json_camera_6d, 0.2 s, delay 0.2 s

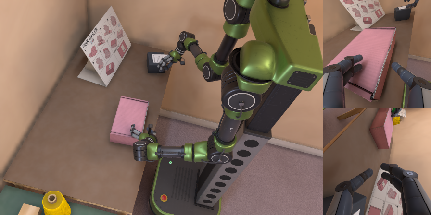R -4 -233 1763, -74 66 -12, -18 -36 -91, 17, tips 0 -18 146, 12 16 146, -12 16 146. L -107 111 1523, -36 -40 85, 90 9 43, 65, tips 0 42 145, 12 -41 147, -12 -41 146. Base. Camera 1372, 14 -60 -79
{"right": {"position": [-0.004, -0.233, 1.763], "rotation": [0.647, 0.657, -0.386, -0.178, -0.363, -0.915], "gripper": 0.017, "thumb": [0.000, -0.018, 0.146], "index": [0.012, 0.016, 0.146], "middle": [-0.012, 0.016, 0.146]}, "left": {"position": [-0.107, 0.111, 1.523], "rotation": [0.249, -0.913, -0.323, 0.900, 0.095, 0.426], "gripper": 0.065, "thumb": [0.000, 0.042, 0.145], "index": [0.012, -0.041, 0.147], "middle": [-0.012, -0.041, 0.146]}, "base": [0.000, 0.000, 0.000]}

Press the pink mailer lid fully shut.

{"right": {"position": [0.067, -0.304, 1.819], "rotation": [0.345, 0.771, -0.534, -0.256, -0.470, -0.845], "gripper": 0.016, "thumb": [0.000, -0.018, 0.146], "index": [0.012, 0.016, 0.146], "middle": [-0.012, 0.017, 0.146]}, "left": {"position": [-0.106, 0.112, 1.524], "rotation": [0.244, -0.914, -0.323, 0.902, 0.092, 0.421], "gripper": 0.064, "thumb": [0.000, 0.042, 0.145], "index": [0.012, -0.041, 0.147], "middle": [-0.012, -0.036, 0.146]}, "base": [0.000, 0.000, 0.000]}
